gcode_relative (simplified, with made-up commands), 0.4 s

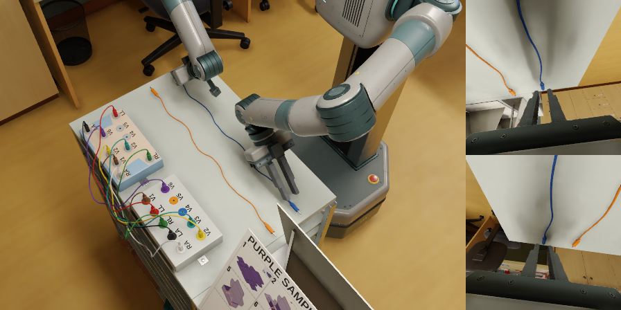R 530 -281 49, 0 -70 -71, 100 -1 0, 22. L 527 279 47, -1 70 -71, -100 -2 0, 22. Base. Camera 1055 734 1241, -33 -45 -83, -81 59 0

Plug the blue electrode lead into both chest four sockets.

T1 G91 G1 X0.1 Y-0.3 Z-0.9 A-0.2 B0.0 C0.1 S21.6
T2 G91 G1 X0.0 Y0.3 Z-0.5
